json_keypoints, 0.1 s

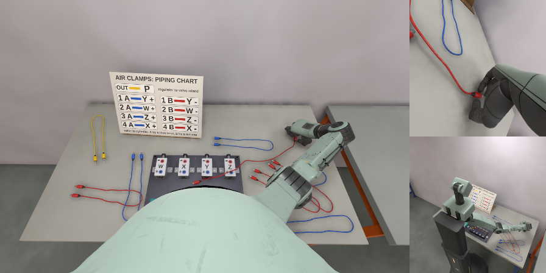R 616 -463 0, 18 -23 -96, 78 63 0, 12, tips 22 34 129, 23 78 130, 8 52 89, -13 48 80. Base. Head 0 56. Camera 101 0 782, 56 0 -83, 0 -100 0
{"arm": {"points": [594.2, -436.1, 115.3, 603.4, -473.3, 0.5, 628.0, -453.4, 0.4], "thumb": [22.3, 34.4, 128.6], "index": [23.3, 78.0, 130.2], "middle": [7.9, 52.3, 89.4], "ring": [-13.4, 48.4, 79.8]}, "base": [0.0, 0.0, 0.000], "head": [0.001, 0.977]}

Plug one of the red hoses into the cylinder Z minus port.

{"arm": {"points": [594.4, -435.8, 113.1, 603.4, -473.0, -1.8, 628.2, -453.0, -1.9], "thumb": [22.3, 35.4, 128.6], "index": [23.6, 77.8, 130.6], "middle": [8.1, 52.4, 89.2], "ring": [-13.4, 47.7, 79.9]}}
